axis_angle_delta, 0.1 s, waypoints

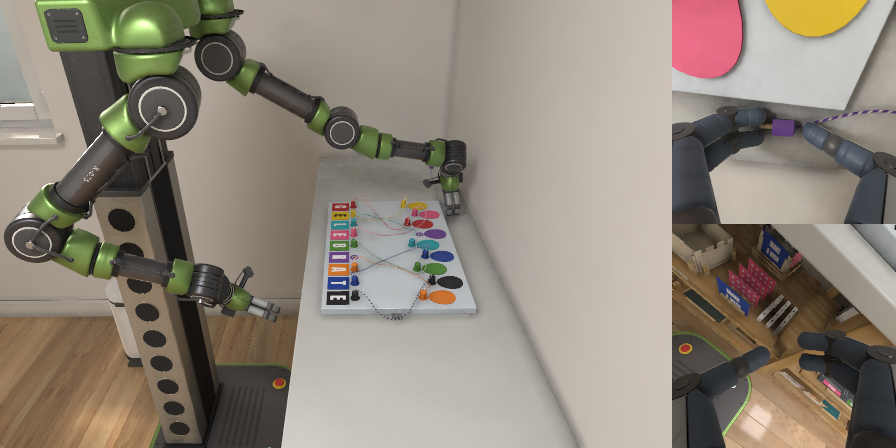R 212 -126 800, 74 20 -64, 57 -69 44, 25, tips 0 -21 130, 12 21 131, -12 21 130. L 744 321 861, 10 1 -99, -4 100 0, 34, tips 0 26 129, 12 -25 130, -12 -25 131. Base. Camera 418 -1103 1629, -3 87 -50, 100 2 -3

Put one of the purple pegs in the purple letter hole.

right position: 0.1 0.1 0.0; rotation: 0.63 -0.73 -0.27 0.4; gripper: 2.5; thumb: 0.0 -0.1 0.0; index: 0.0 0.0 0.0; middle: 0.0 0.0 0.0
left position: 0.0 0.0 -0.1; rotation: -0.95 0.01 -0.31 0.1; gripper: 1.6; thumb: 0.0 -0.8 0.0; index: 0.0 1.0 0.0; middle: 0.0 1.0 0.0
base: 0.0 0.1 0.0
